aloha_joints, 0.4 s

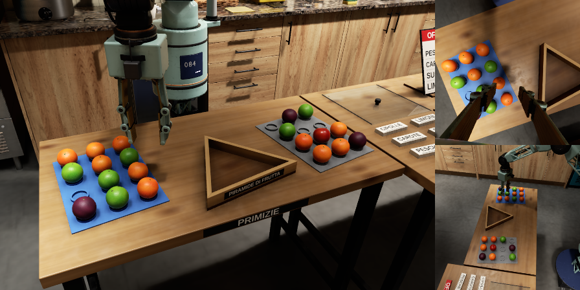R joints 33 53 72 0 56 4, 823 -519 152, -2 2 -100, 61 79 0, 67. Torso joints 149. Base. Camera 1545 -789 591, -70 47 -53, 55 84 2
[0.580, 0.932, 1.264, 0.004, 0.969, 0.070, 0.38, 0.149, 0.000, 0.000, 0.000]

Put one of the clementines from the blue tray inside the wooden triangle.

[0.578, 1.069, 1.056, 0.005, 1.016, 0.211, 0.38, 0.149, 0.000, 0.000, 0.000]
